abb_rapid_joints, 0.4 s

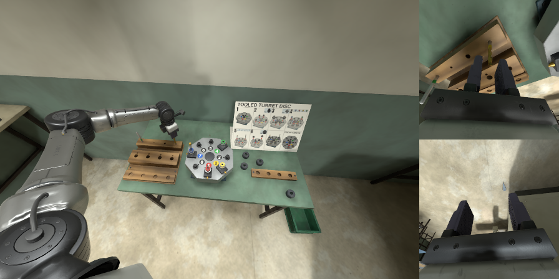R joints 108 89 -90 132 102 -103 6, 322 -411 401, 0 0 -100, 62 -79 0, 61. L joints 60 74 -79 88 82 -71 5, 466 533 141, 1 0 -100, -18 -98 0, 24. Torso joints 433. Base. Head 40 54. Camera 216 47 767, 46 38 -80, 64 -77 0
T_ROB_R: MoveAbsJ [108.0,89.4,-90.5,132.0,102.1,-102.8,6.0], vmax, fine, tool0;
T_ROB_R: g_MoveTo 60.5;
T_ROB_L: MoveAbsJ [59.6,73.5,-78.9,88.4,81.7,-71.2,5.2], vmax, fine, tool0;
T_ROB_L: g_MoveTo 24.2;
Set_torso [432.6];
Set_base [0.0,0.0,0.0];
Set_head [39.9,53.5];

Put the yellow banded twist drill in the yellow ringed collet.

T_ROB_L: MoveAbsJ [56.6,70.6,-79.6,84.4,80.8,-67.5,4.5], vmax, fine, tool0;
Set_head [39.8,53.6];
